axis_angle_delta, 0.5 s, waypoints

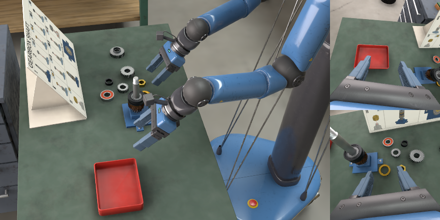R 507 -33 93, 66 6 -75, 9 -100 0, 63. L 614 309 188, 66 -11 -74, -17 -99 0, 74. Base. Camera 740 1128 1155, -16 -67 -72, -98 21 3

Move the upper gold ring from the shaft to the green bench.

right position: 0.6 -0.3 -0.3; rotation: 0.58 0.36 -0.73 34.6
base: 0.0 0.0 0.0
